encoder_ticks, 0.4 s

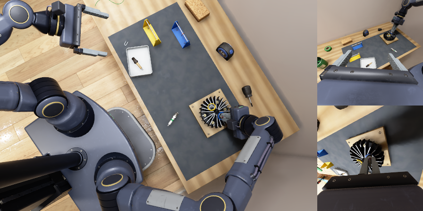R joints 23 43 21 77 -12 67 -157, 536 -230 85, -7 40 -91, -41 -85 -34, 9. L joints 0 -33 -10 129 26 45 108, 336 216 319, 68 -49 -54, -63 -77 -9, 110. Torso joints 490. Base. Camera 274 -144 990, 9 12 -99, 79 -61 0
2307,2537,2289,2922,1912,2814,257,9,2051,1672,1940,3512,2341,2564,3273,110,490,0,0,2048

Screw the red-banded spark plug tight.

2258,2524,2207,2925,1969,2805,578,0,2052,1671,1940,3512,2341,2564,3273,110,490,0,0,2048
